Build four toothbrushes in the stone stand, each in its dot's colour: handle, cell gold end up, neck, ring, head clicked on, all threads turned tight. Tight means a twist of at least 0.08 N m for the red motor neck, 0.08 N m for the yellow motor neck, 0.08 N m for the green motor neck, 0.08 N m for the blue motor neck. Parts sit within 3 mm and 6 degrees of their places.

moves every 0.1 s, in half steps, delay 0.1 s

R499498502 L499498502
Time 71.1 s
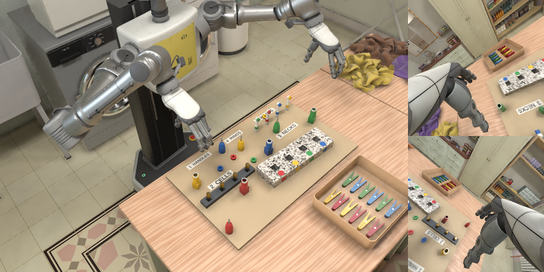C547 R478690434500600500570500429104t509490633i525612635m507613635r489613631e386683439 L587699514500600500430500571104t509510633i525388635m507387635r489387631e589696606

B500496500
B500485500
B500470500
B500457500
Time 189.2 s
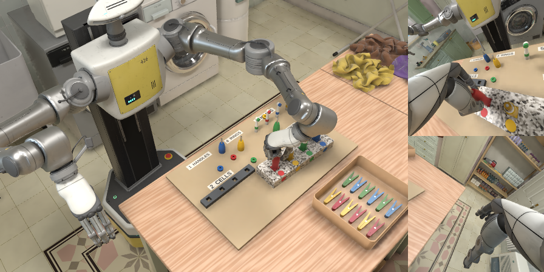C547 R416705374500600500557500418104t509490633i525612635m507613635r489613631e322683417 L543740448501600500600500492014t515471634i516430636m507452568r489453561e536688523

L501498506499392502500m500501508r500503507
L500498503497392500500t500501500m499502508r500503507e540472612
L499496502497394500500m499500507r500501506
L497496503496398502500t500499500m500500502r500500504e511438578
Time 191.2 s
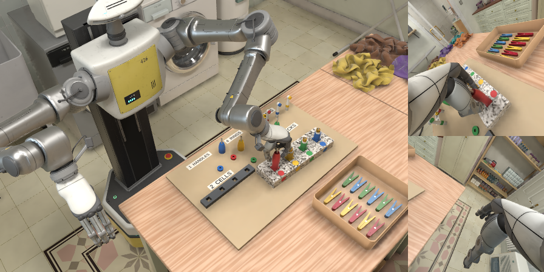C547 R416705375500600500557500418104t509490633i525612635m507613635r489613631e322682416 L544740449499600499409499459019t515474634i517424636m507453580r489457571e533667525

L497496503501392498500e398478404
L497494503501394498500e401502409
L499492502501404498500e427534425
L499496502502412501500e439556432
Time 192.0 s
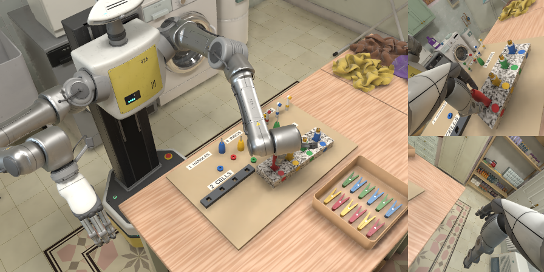C547 R416705375500600500557500418104t509490633i525612635m507613635r489613631e322683416 L544740449500600500509500400019t514474634i517424636m507453580r489457571e505670498

hold
L501500506500502500500t501497500i500504500
L499500504500504500500t501496500i500506500
L499498504500506500500t501496500i500506500
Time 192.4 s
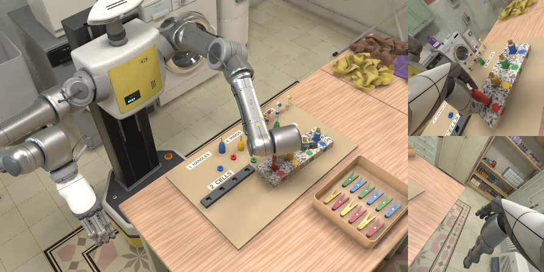C547 R416705375500600500557500418104t509490633i525612635m507613635r489613631e322682416 L543740449500600500508500400018t515474634i517425636m507453580r489457571e505670498

L498498506498506499500t501496500i500506499
L499498507498508499500t500501500i500506500
L501498506500518500500t500496499i500506498m500500499
L500498503500554500500t501490497i502510497m500500497r500500497e487462507
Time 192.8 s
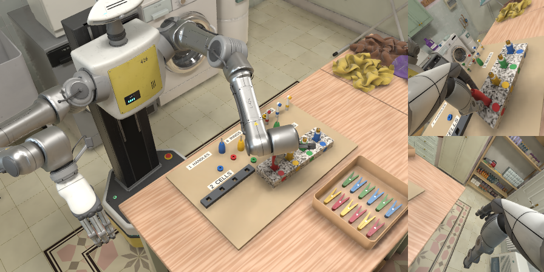C547 R416705375500600500557500418104t509490633i525612635m507613635r489613631e322682416 L543740449500600500504500400013t515471634i516431636m507453580r489457571e505668499

L500498503500592500500t501484496i502512496m500500496
L499496504500612500500t501485496r500500497e509418546
L499496504500616500500t501486497i502513496m500500497r500500497
L502498504498616499500t501486497m500500497r500500497e540438571
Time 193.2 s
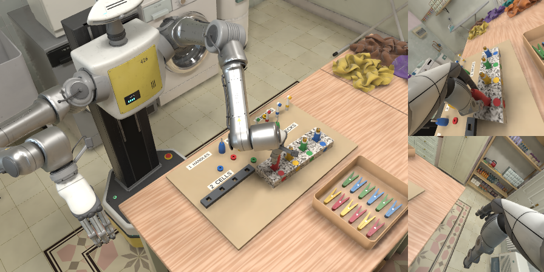C547 R416705374500600500557500418104t509490633i525612635m507613635r489613631e322682417 L544740449500600501450500413011t515470634i517432635m507452577r489456568e505655504

L500498503498614499500t501486497m500500497r500500497e555452581
L499498502499614502500t501486497m500500497r500499497e578476594
L499498502499616502500t501486496m500500497r500499497
L500498503499616502500t501486496i502514496m500500497r500499497e582504603
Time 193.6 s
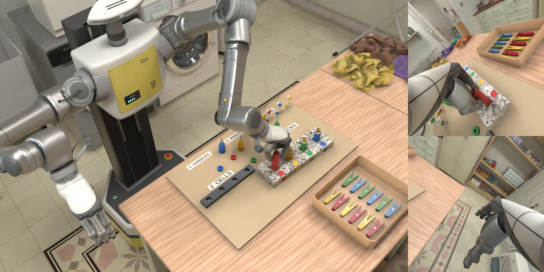C547 R416705375500600500557500418104t509490633i525612635m507613635r489613631e322682416 L544740449500600501402501478011t515470634i517432635m507452573r489456564e515644521

L499498504497614503500t501486496m500500497e589526609
L500498503496614502500t501487497m500500497r500499498
L502498504496614502500t501487496m500499497
L502500504499610502500t501487496r500498499e540520568
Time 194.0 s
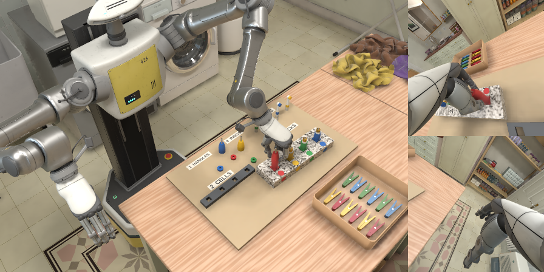C547 R416705375500600500557500418104t509490633i525612635m507613635r489613631e322683416 L543740449500600501418500557011t515469634i517432636m507452569r489455561e532646542

L501500506499604502500t501487496
L502500504497588503500t501487497
L506498502497566503500t501487497e491490492
L504498501499554502500t501487497e516528503
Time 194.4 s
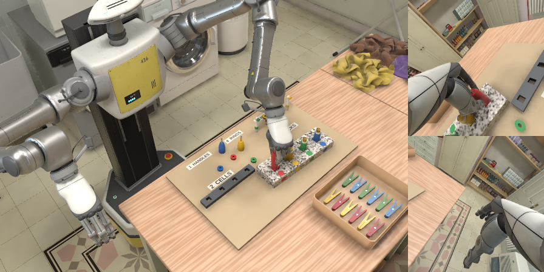C547 R416705375500600500557500418104t509490633i525612635m507613635r489613631e322682417 L543741449501600501478499598011t515469634i517432636m507451567r489453560e536647552

L500500503500552500500t501487496
L501500506500558500500t501486496
L502500504500570500500t501487496
L502498504500580500500t501487497
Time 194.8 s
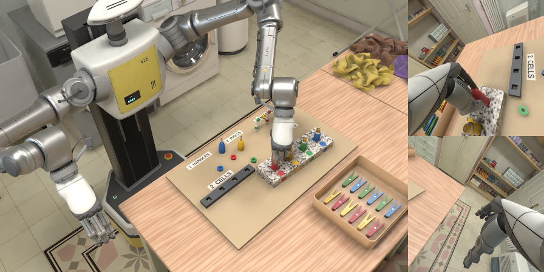C547 R416705375500600500557500418104t509490633i525612635m507613635r489613631e322683416 L543740449501600500517500599012t515469634i517432636m507451567r489453560e542657555

L499498504502592501500t501487497
L499498504502606501500t501487497e499586422
L499500504502614501500t501486496
L499500502502616501500t501486496
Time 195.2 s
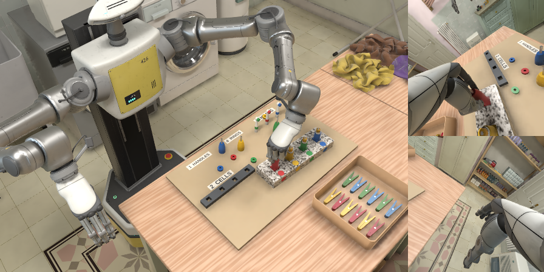C547 R416705375500600500557500418104t509490633i525612635m507613635r489613631e322682417 L543740449501600500573500568012t515470634i517432636m507451567r489453560e547677549

L497502503503616500500t501486496e434540356
L499500504501616498500t501486496e413518350
L499498504503588497500t501487496
L496498505504542498500t501487496
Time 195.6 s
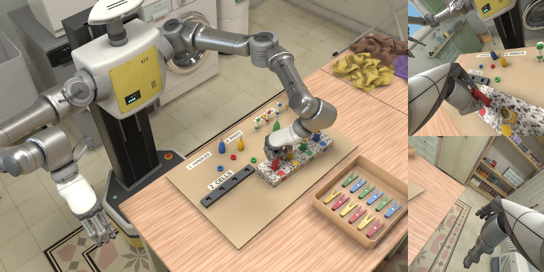C547 R416705375500600500557500418104t509490633i525612635m507613635r489613631e322683417 L543741449499600498600501492011t515469634i517432636m507451567r489453560e537685524

Lt501487497
L502498507503502497500t501486497
L501498506t501486497
Lt501486496
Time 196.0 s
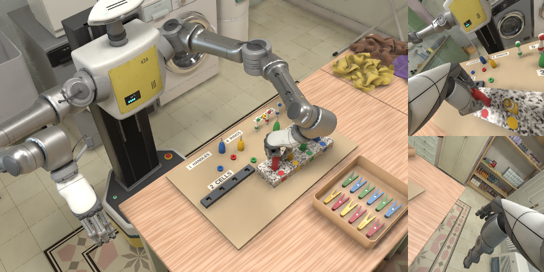C547 R416705375500600500557500418104t509490633i525612635m507613635r489613631e322683416 L543741449499600499596501474012t515470634i517432636m507451567r489453560e532686517

Lt501486496
Lt501486496
Lt501487497i501513496
L499498504500498500500t501494498i501506498
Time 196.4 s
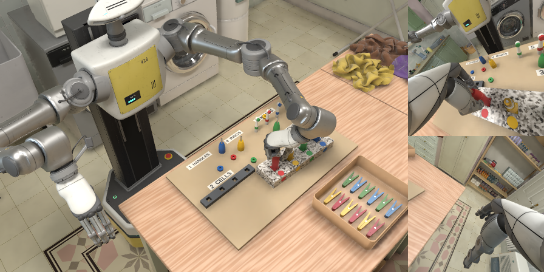C547 R416705375500600500557500418104t509490633i525612635m507613635r489613631e322683417 L543741449500600500596500473012t515470634i517432636m507451567r489453560e531686517

L499498504500496500500t500501500i501500500
L499498504500494500500i501500500
L499498504500492500500i500499500
L499498504498470499500t500501500
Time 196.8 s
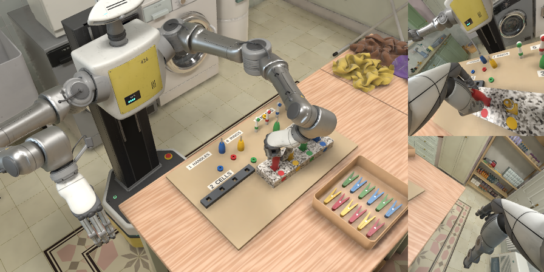C547 R416705375500600500557500418104t509490633i525612635m507613635r489613631e322683416 L543740449500600500597500477014t515472634i517431636m507451567r489453560e532686517

L499498504498434499500i500498500e548486570
L499498507499410502500t499504500i499495500m500500501r500501501
L499498507499402502500i499494500m500501506r500502505e553474605
L498498506497400500500t500502500m500502508r500503507
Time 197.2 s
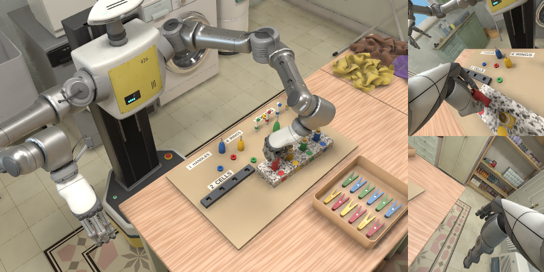C547 R416705375500600500557500418104t509490633i525612635m507613635r489613631e322682417 L543741449501600501597499524018t515474634i517427636m507451568r489454561e540683530

L497496503497400500500i500499500m500502508r500502507e529452598
L497496503496400502500t500499500m500500502r500501506
L497496503496402502500m500500502e496420559
L497498503496410502500m500500502
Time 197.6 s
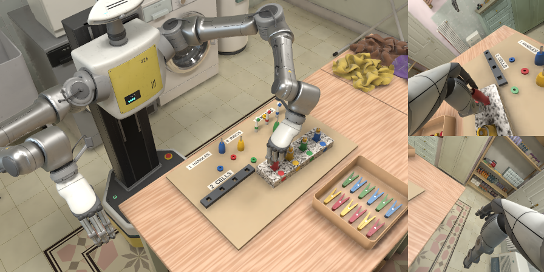C547 R416705375500600500557500418104t509490633i525612635m507613635r489613631e322682417 L543741449501600501558499581019t514475634i517424636m507453576r489456570e547673550

L496496502497420500500m500501503r500500501
L494498501498428499500m499500502e434382470
L496496502498452499500m499499502
L499496504498478499500
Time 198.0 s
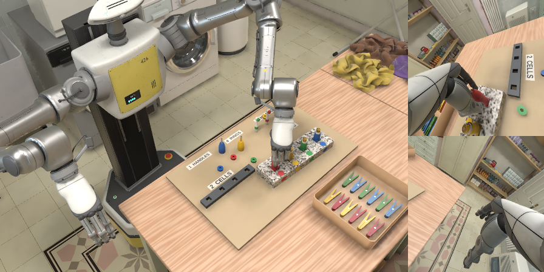C547 R416705375500600500557500418104t509490633i525612635m507613635r489613631e322683417 L543741449500600501507499600019t515474634i517424636m507454578r489456571e539652552

hold
hold
hold
Lm500500501
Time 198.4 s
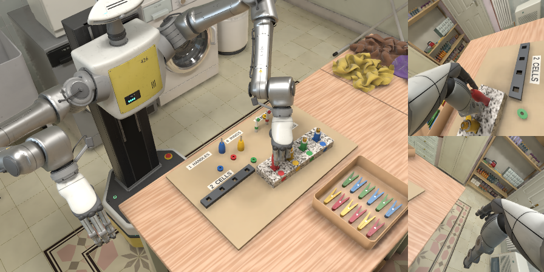C547 R416705375500600500557500418104t509490633i525612635m507613635r489613631e322683416 L543741449500600500502500600019t515474634i517424636m506453579r489456571e534645550

hold
L497498500
L497498500
hold
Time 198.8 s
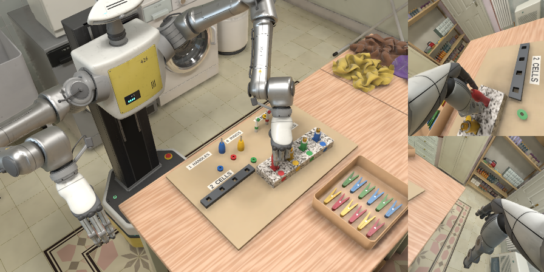C547 R416705375500600500557500418104t509490633i525612635m507613635r489613631e322683416 L543740449500600500502500600019t515474634i517424636m506453580r489456571e534645550

hold
L499498504497502500500i499502500
L500498503497504500500t501496500i500505500
L500498503500504500500i500506499
L500500503500506500500t501496500i500507499
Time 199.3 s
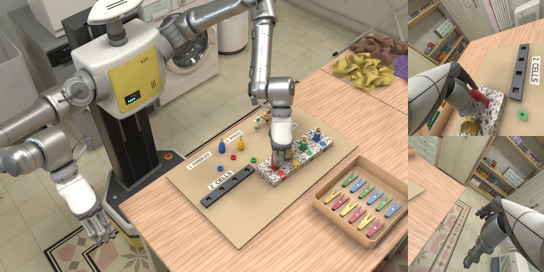C547 R416705375500600500557500418104t509490633i525612635m507613635r489613631e322683416 L542740449500600499503501600017t515473634i516426636m506453580r489456571e535646550

L499500504500510500500t501496500i500505500
L499500504500516500500t500501500
L500500503501540498500t500495499i500504499m500500499r500500499
L500500503500566500500t501488497i502510496m500500497r500500497e554610510
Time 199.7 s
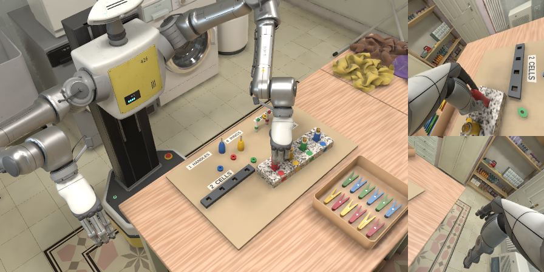C547 R416705375500600500557500418104t509490633i525612635m507613635r489613631e322683416 L542740449500600500511500599012t515471634i516431636m506453580r489456571e538651553

L503500505500582503500t502482495i503515494m500500496
L501498506500598503500t501483495i502514495r500500497
L499498504500610500500t501483495i502515495m500500497r500500497e499592422
L499498504500614500500t501484496i502516495m500500497r500500497
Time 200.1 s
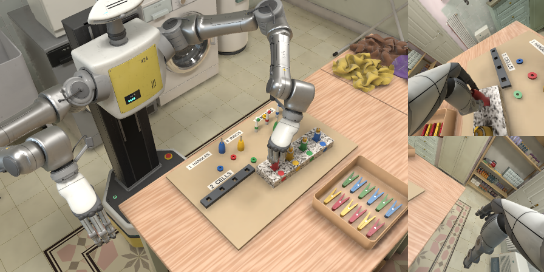C547 R416705375500600500557500418104t509490633i525612635m507613635r489613631e322682417 L543740449501600500561499579010t515469634i517432635m507453577r489456568e547673551

L497498503502616501500t501484496m500500497r500500497e453552371
L500498503502616501500t501484496m500500497r500499497
L497498503502606501500t501485496m500500497r500499497
L498498506503574500500t501485496m500500497r500499497
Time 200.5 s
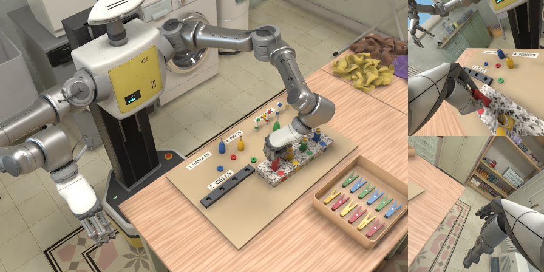C547 R416705374500600500557500418104t509490633i525612635m507613635r489613631e322682417 L543740449500600499600500509010t516468634i516431635m507452574r489456564e540684529

L497498507503540497500t501485496m500500497r500499498
L498498509503516497500t501485496m500500497
Lt501485496m500500497r500499499
Lt501485496m500499497
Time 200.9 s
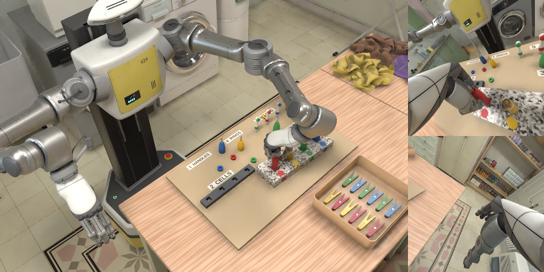C547 R416705375500600500557500418104t509490633i525612635m507613635r489613631e322682417 L543740449499600499597500474010t515468634i516432635m507452570r489455561e533687518

Lt501485496
Lt500490497i502511497
Lt500498499i500503499m500501501
Lt500501500i500499500
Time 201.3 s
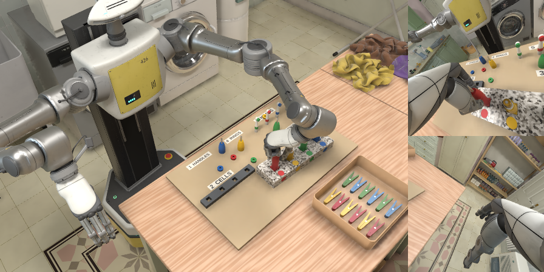C547 R416705375500600500557500418104t509490633i525612635m507613635r489613631e322682417 L543740449500600500597500474011t515469634i516432635m507451568r489454560e532687518

L499498504
Li500499500
Lt500501500i500499500
Li500499500
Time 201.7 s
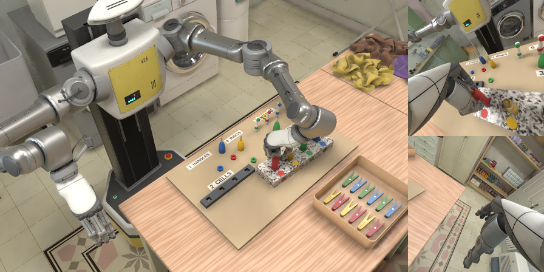C547 R416705375500600500557500418104t509490633i525612635m507613635r489613631e322682417 L543740449500600500597500474013t515471634i516430635m507452569r489454560e532687517

hold
Lm500500502r500501501
hold
Lm500500501
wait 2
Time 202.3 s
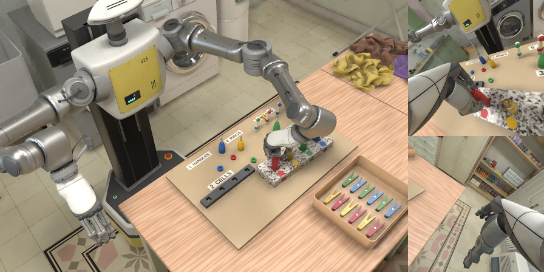C547 R416705375500600500557500418104t509490633i525612635m507613635r489613631e322682417 L543740449500600500597500474015t515471634i516428635m507452570r489455561e532686517

L501498506
hold
L501500506
hold
hold
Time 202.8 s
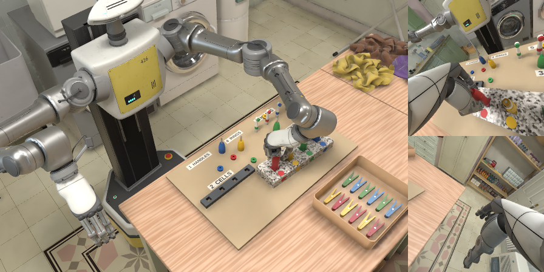C547 R416705375500600500557500418104t509490633i525612635m507613635r489613631e322682417 L544741449500600500596500474015t515471634i516428635m507452570r489455561e532687517

L498498506
L498498506500496500500t500503500i500497500
L499498504500492500500
L499498504498486499500e505492507
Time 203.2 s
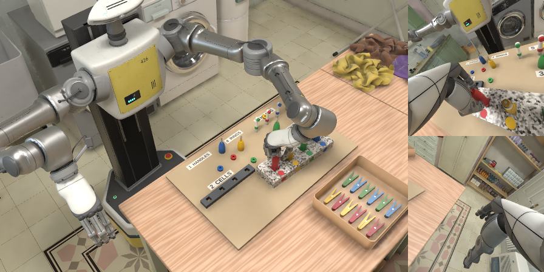C547 R416705375500600500557500418104t509490633i525612635m507613635r489613631e322682417 L544740450500600500597500476017t515473634i516427635m507452570r489455561e532687518

L499498504498456499500
L499498504497424500500
L499498507499406502500m500500501r500500501e556480602
L498498509497402503500
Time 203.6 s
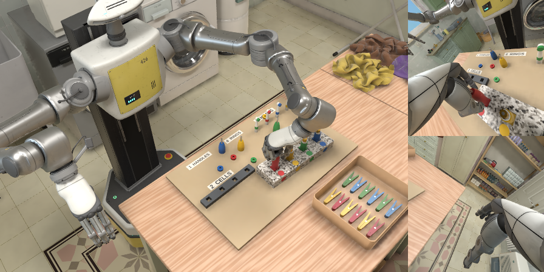C547 R416705374500600500557500418104t509490633i525612635m507613635r489613631e322682417 L543741450501600500599499513019t514474634i516425635m507452570r489455561e539684528

L496496505497402503500
L497498503496408502500e523458586
L497496503497442500500
L497496503497476500500
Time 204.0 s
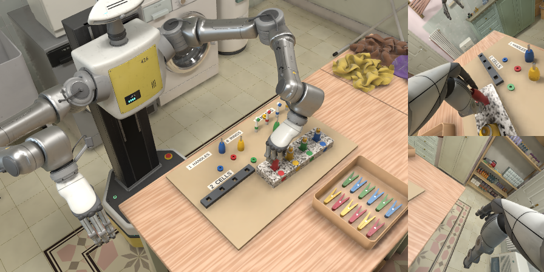C547 R416705375500600500557500418104t509490633i525612635m507613635r489613631e322682417 L543741450500600501571499571019t514474634i516425635m507453571r489455562e547676548

hold
hold
L499498504
hold
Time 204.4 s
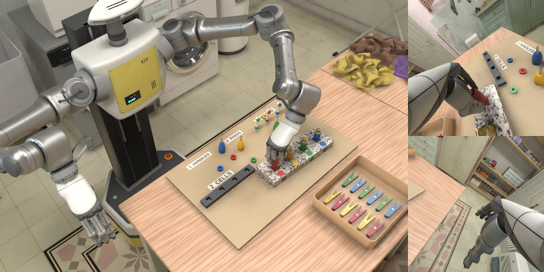C547 R416705374500600500557500418104t509490633i525612635m507613635r489613631e322683416 L543741450500600500567500574019t514474634i516425635m507453571r489455562e547674551

Lt501497500i500503500m500500509r500502509
L500498503500504500500t501495500i500505500
Lm500500507
L500500503500504500500t501496500i500505500
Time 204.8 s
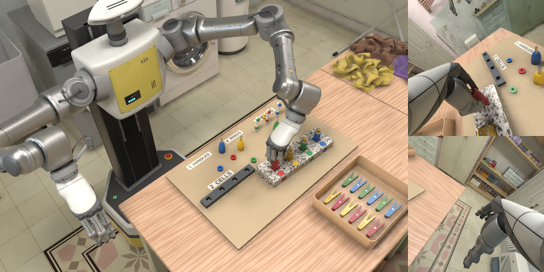C547 R416705375500600500557500418104t509490633i525612635m507613635r489613631e322683417 L543740450500600500568500573014t515471634i516428636m507453579r489457570e547674551

L500498503500508500500t501497500i500499500
L499498504500512500500t501497500
L499500504500528500500i501507498
L500500503498556499500t501492498i502514497m500500497r500499498
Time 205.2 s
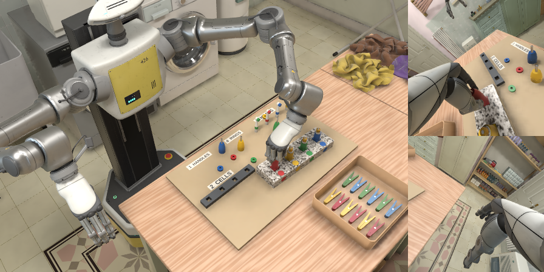C547 R416705375500600500557500418104t509490633i525612635m507613635r489613631e322683417 L543740450500600500573500568011t516468634i516427636m507453580r489457571e547676550

L500500503500578500500t501486495i503520494r500500497e476542416
L502498504500586500500t501485495m500500496r500500497
L500498503500586500500t501484495m500500496r500500497e452528394
L499498504501586498500t501485496r500500497
